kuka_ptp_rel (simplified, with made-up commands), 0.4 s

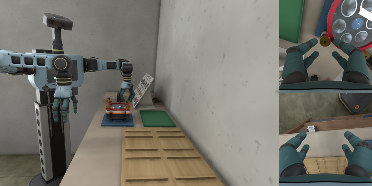R joints 103 41 -100 95 -81 87 102, 501 -163 162, 2 0 -100, -66 75 -1, 87, tips 19 -52 131, 19 52 131, -19 52 131, -19 -52 131. L joints 96 76 -95 121 -89 90 -68, 403 307 126, 0 1 -100, -38 -93 -1, 36, tips 19 26 131, 19 -26 131, -19 -25 131, -19 25 131. Torso joints 705. Base. Camera 1146 -446 422, -62 75 -23, 76 65 5

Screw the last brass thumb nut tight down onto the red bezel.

R: GRIP(87.7)
L: PTP_REL {A1 1.75, A2 -3.36, A3 -2.05, A4 -0.87, A5 0.71, A6 -0.65, A7 51.97}
L: GRIP(35.6)
